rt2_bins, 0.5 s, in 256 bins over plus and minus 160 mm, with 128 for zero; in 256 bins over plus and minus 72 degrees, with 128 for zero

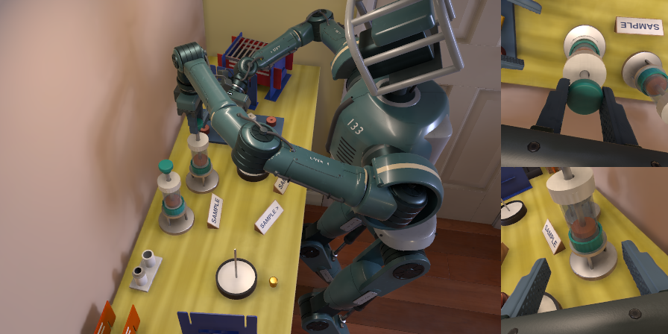R 458 -175 134, 39 82 -41, 90 -44 -1, 78. L 500 -86 232, 0 0 -100, 23 97 0, 32. Base. Camera 343 827 1075, 1 -67 -74, -100 -1 0

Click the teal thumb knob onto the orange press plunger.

0 128 128 128 128 128 128 75 129 129 123 128 128 128 201 128 128 128
